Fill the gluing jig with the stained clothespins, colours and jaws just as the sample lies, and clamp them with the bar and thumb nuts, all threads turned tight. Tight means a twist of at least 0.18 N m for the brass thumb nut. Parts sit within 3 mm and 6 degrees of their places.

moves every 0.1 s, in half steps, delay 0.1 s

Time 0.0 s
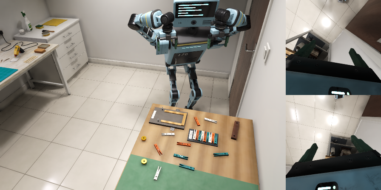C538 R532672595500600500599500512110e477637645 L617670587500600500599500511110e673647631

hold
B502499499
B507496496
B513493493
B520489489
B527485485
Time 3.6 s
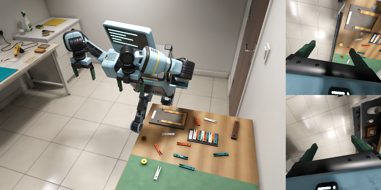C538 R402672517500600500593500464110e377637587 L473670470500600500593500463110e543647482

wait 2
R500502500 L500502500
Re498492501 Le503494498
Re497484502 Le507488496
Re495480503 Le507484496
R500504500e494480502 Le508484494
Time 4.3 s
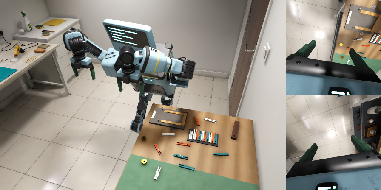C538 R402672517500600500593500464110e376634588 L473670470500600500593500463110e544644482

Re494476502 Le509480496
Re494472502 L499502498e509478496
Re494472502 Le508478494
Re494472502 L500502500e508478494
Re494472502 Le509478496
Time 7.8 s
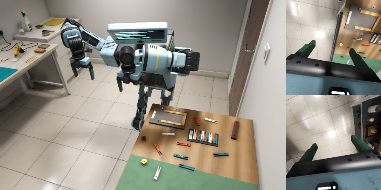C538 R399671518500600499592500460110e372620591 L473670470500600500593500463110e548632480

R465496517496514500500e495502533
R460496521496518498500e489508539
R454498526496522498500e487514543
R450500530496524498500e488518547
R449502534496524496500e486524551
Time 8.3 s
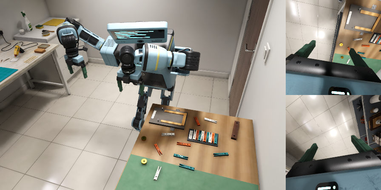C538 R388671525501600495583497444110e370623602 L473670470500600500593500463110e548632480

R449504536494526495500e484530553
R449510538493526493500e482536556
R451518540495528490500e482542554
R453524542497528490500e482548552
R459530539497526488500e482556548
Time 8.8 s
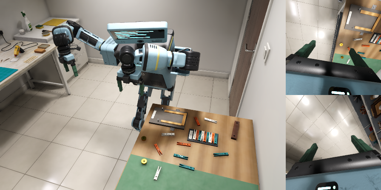C538 R374675535507599489565487425110e365634617 L473670470500600500593500463110e548632480

R467536535495524486500e484562543
R474542528497524484500e483568538
R482546522499522482500e482570528
R491552515498518480500e481576518
R502556506498514480500e483578507
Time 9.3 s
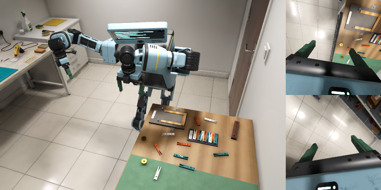C538 R368686542520596483545475414110e360654626 L473670470500600500593500463110e548632480

R514556495501510482500e481582493
R523554486501508482500e482578481
R530552475503506482500e484578473
R533548467505508484500e485574459
R535544459509512483500e488570447 L500500500
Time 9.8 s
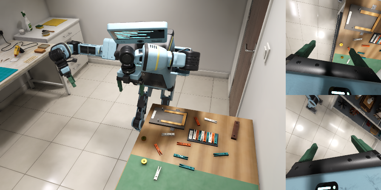C538 R374701537535592482533470411110e355675620 L473670470500600500593500463110e548632480

R536538451511516485500e489556441
R538532445513520489500e492548430
R539526443515520493500e494538426
R543522442518518495500e498526422
R547518442518516499500e501518418
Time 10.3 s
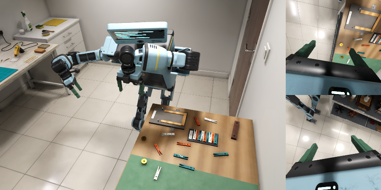C538 R385709522541590488515480403110e353687601 L473670470500600500593500463110e548632480

R548512444516516505500e505508415
R548508446515514507500e507500419
R548504450513514511500e510490421
R544500454511512513500e512482425
R541498457511512515500e514478429
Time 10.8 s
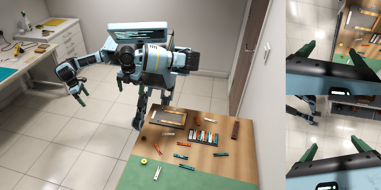C538 R397711509534594495504494400110e355687583 L473670470500600500593500463110e548632480

R537496461509512517500e515472437
R535496465508512519500e517470440
R530494469505512518500e518472448
R526492472503510518500e516470457
R522492476503510518500e517468460
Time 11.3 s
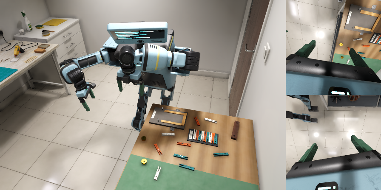C538 R407710499516599500492501400110e360678563 L473670470500600500593500463110e548632480

R516492481501510518500e517470464
R513492483501508516500e514474473
R511494485499506512500e514480475
R509496489499506510500e509482485
R505496492499504508500e507484489
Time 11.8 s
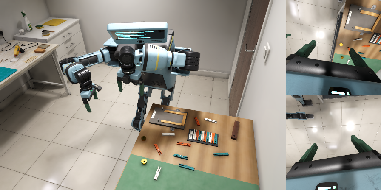C538 R410708494503600500484500401110e364672555 L473670470500600500593500463110e548632480

R504496496500504506500
R502498498
hold
hold
L500518500500498500490
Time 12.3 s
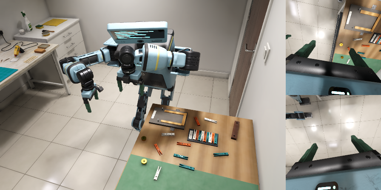C538 R411707494500600500482500402110e365670554 L473670470500600500593500463110e548632480

L502542500500492500500
L504578498502472500500
L508608495500448500500
L513624493500428500500e521536482
L521626488500416500500e523532486
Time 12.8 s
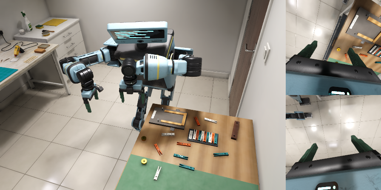C538 R411707494500600500482500402110e365670554 L475693469500600500600500498100e552640475

L539620481500410500500
L558606469500410500500
L583568455500410500500
L604532443500410500500e591512509
L613508439500410502500e600502520
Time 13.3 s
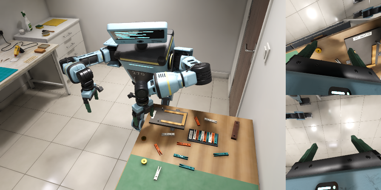C538 R411707494500600500482500402110e365670554 L493715459500600500568500574100e568648474

L615502438500410500500e594504524
L615500436500410498500e585506527
L615498436500410498500e577512528
L615498436500410500500e572526526
L615500436500410500500e566530527
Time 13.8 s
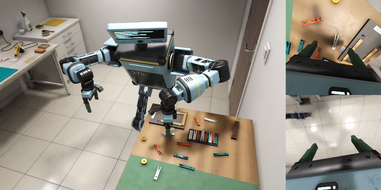C538 R411707494500600500482500402110e365670554 L525715442500600500488500599100e591651481

L615500436500410498500
L613500437500412498500
L613500437500412500500
L615500436500410500500
L617500436500410498500
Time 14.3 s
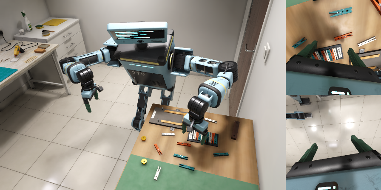C538 R411707494500600500482500402110e365670554 L557716425499600500418499557100e603657487

L613504437500414498500
L605520439500426498500
L592536446500442498500
L559542465500466498500
L527538484498488500500
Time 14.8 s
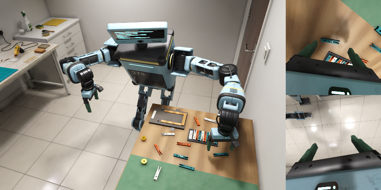C538 R411707494500600500482500402110e365670554 L583722411500600501400500498100e602662485

L504522496
L500508500
hold
hold
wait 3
L498504500500500498486
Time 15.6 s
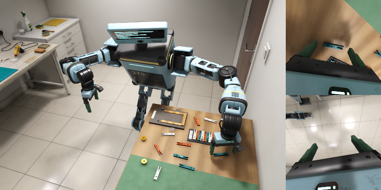C538 R411707494500600500482500402110e365670554 L584725410500600500400500498100e602663485

L496508502
L496512504502498500500
L498512504
L498512502
L500512502
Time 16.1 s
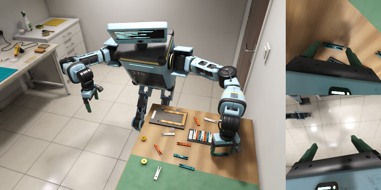C538 R411707494500600500482500402110e365670554 L583727411500600501400500497086e602664485

L500510500
L500508500
hold
hold
L500500500500500500483
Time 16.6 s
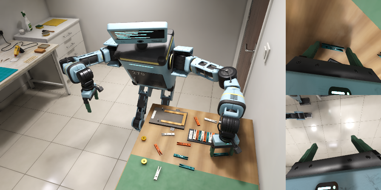C538 R411707494500600500482500402110e365670554 L583730411500600501400500497086e602664485

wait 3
L500500500500500500494
hold
hold
L500484500500502500500
L496466502500508500500
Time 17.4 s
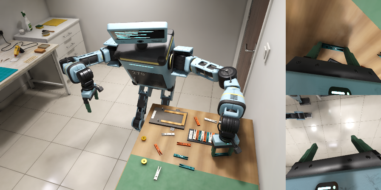C538 R411707494500600500482500402110e365670554 L583728411500600501400500498072e602664485

L475446512500530500500
L450436524500558500500
L425448536500582500500
L409474546500598500500e500484504
L400492550500604500500e494486498
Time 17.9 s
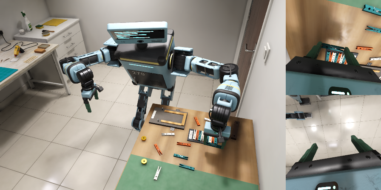C538 R411707494500600500482500402110e365670554 L571716417501600500411501545072e603660487

L398498553500604502500e487492491
L398500551502604502500e481494488
L398500551502606502500e472492482
L398502551500606502500e468492481
L400500550500604502500e462494477
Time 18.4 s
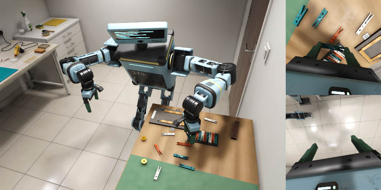C538 R411707494500600500482500402110e365671554 L540716432500600500500500600072e598657483

L400500550500604500500e454494474
L400500548500606500500e448488474
L400502548502606500500
L398500551502604502500
L400500550500604502500
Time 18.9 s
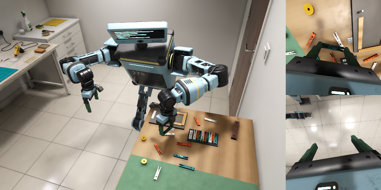C538 R411707494500600500482500402110e365670554 L512716446501600500584499555072e583655476

L400500550500602502500e428496478
L404500548500588500500e420494480
L409500544500566500500e425492486
L432500532500536502500
L457500520500514502500
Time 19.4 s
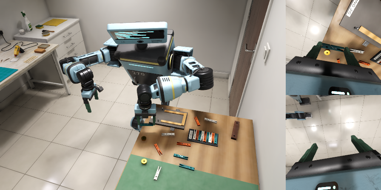C538 R411707494500600500482500402110e365671554 L489716457501600500599499489072e566654472

L481500510
hold
hold
hold
B500499501
B501497506
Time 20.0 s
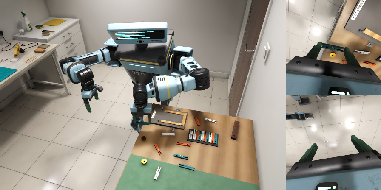C538 R411707494500600500482500402110e365671553 L485716459500600500599500486072e561654471

B502494512
B504491519
B505487525
B507484531
B508481536
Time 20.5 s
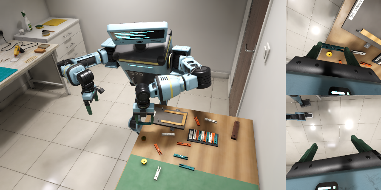C538 R413707488500600500489500401110e363671546 L489716458500600500600500493072e564654475

B509479542
B510476548
B512474552
B513471557
B514469561
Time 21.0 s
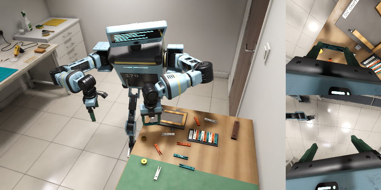C538 R419707471500600500509500400110e359671517 L500716457500600500599500513072e570654489

B514468565
B515466567
B516465570
B517464573
B517463574
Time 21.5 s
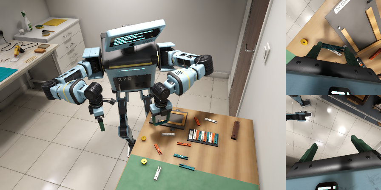C538 R431707454500600500531500405110e362671488 L513716458500600500594500535072e574654503

B517462575
B518462576
B518462576
B518462576
B517463575
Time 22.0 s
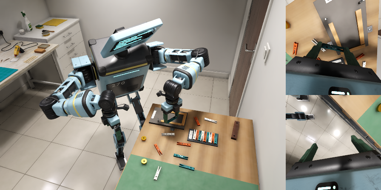C538 R451707436500600500557500418110e374671450 L528716464500600500580500560072e573654525

B517464573
B516465570
B515466568
B515467565
B514469562
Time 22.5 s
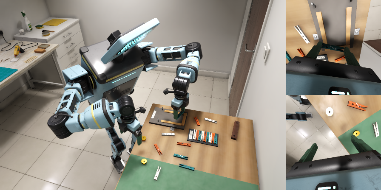C538 R473707426500600500577500436110e396671418 L540716473500600500561500580072e568654544

B513471558
B511473553
B510475548
B509478543
B508481538
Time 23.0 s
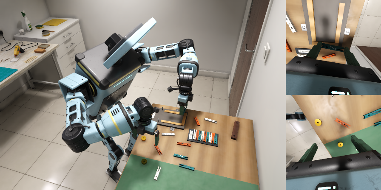C538 R491707422500600500588500453110e419671398 L547716482500600500543500590072e559654558

B507484532
B506487526
B504490520
B503493513
B501496507
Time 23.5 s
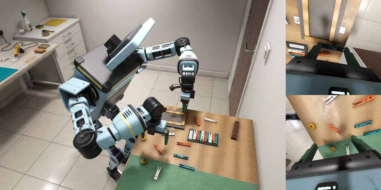C538 R501707422500600500593500463110e432671390 L550716487500600500534500594072e554654564

hold
hold
hold
hold
hold
R507502504500516500490 L490500488
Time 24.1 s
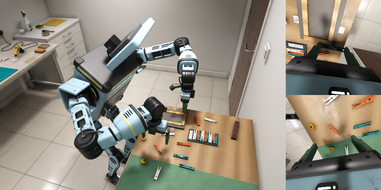C538 R501707422500600500593500463110e434671389 L550716488500600500533500594072e553654565

R513510509500538500500 L479502477500498500500
R513534509500564500500 L466510460
R508554506500584500500 L457518450500498500500
R503564503500584500500 L466526462
R500562500500572500500 L484528482499498498500
